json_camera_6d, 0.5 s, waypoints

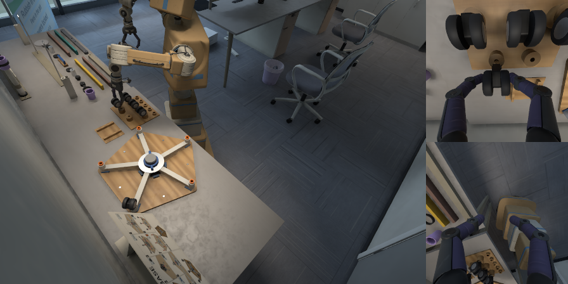R -577 -685 1652, -9 64 76, 94 -19 27, 46, tips 0 -31 146, 0 31 147. L -580 -251 1415, -20 70 68, 69 59 -41, 40, tips 0 27 145, 0 -29 146. Base. Camera 1067, 9 -64 -76
{"right": {"position": [-0.577, -0.685, 1.652], "rotation": [-0.321, -0.744, 0.587, 0.943, -0.194, 0.270], "gripper": 0.046, "thumb": [0.000, -0.031, 0.146], "index": [0.000, 0.031, 0.147]}, "left": {"position": [-0.580, -0.251, 1.415], "rotation": [0.694, -0.389, 0.606, 0.692, 0.594, -0.410], "gripper": 0.040, "thumb": [0.000, 0.027, 0.145], "index": [0.000, -0.029, 0.146]}, "base": [0.000, 0.000, 0.000]}

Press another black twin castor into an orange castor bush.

{"right": {"position": [-0.577, -0.685, 1.652], "rotation": [-0.321, -0.742, 0.589, 0.943, -0.192, 0.272], "gripper": 0.046, "thumb": [0.000, -0.031, 0.146], "index": [0.000, 0.031, 0.147]}, "left": {"position": [-0.571, -0.208, 1.309], "rotation": [0.782, -0.296, 0.548, 0.582, 0.663, -0.472], "gripper": 0.025, "thumb": [0.000, -0.008, 0.128], "index": [0.000, 0.021, 0.118]}, "base": [0.000, 0.000, 0.000]}
